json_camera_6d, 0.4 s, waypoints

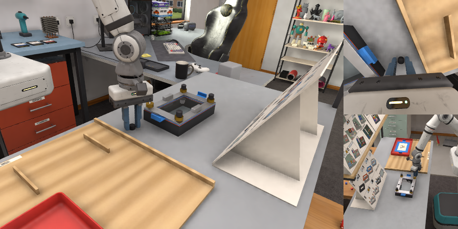R -116 28 679, -5 88 48, -86 20 -47, 23. Base. Camera 369, 6 -88 -47
{"arm": {"position": [-0.116, 0.028, 0.679], "rotation": [0.504, 0.436, -0.746, -0.862, 0.199, -0.466], "gripper": 0.023}, "base": [0.000, 0.000, 0.000]}

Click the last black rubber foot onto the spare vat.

{"arm": {"position": [-0.116, 0.029, 0.679], "rotation": [0.505, 0.436, -0.745, -0.861, 0.193, -0.470], "gripper": 0.009}, "base": [-0.001, 0.000, 0.000]}
